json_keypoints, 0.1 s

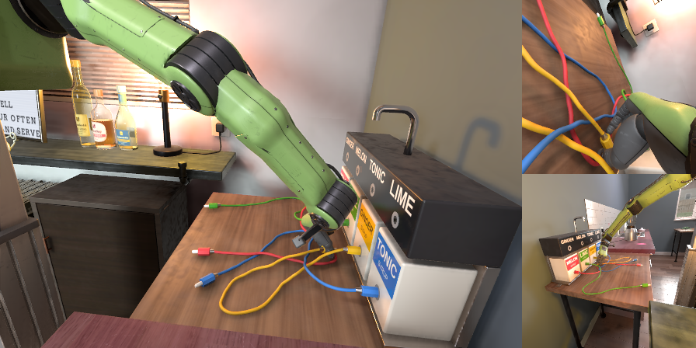R 191 -677 18, 29 -38 -88, 81 59 0, 15, tips 15 26 124, 15 68 125, 6 44 74, -10 41 66. Base. Camera -375 -671 393, 90 26 -34, 29 -95 5
{"arm": {"points": [156.3, -630.8, 123.7, 176.5, -687.1, 18.2, 204.6, -666.4, 18.4], "thumb": [15.3, 25.6, 123.9], "index": [15.0, 67.5, 125.3], "middle": [6.3, 43.6, 74.2], "ring": [-10.4, 40.5, 65.9]}, "base": [0.0, 0.0, 0.000]}

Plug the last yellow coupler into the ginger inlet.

{"arm": {"points": [156.3, -630.5, 124.1, 178.0, -686.1, 18.8, 203.4, -667.4, 18.9], "thumb": [15.3, 29.6, 123.9], "index": [15.0, 63.5, 125.2], "middle": [6.1, 43.9, 74.0], "ring": [-10.4, 40.2, 65.2]}}
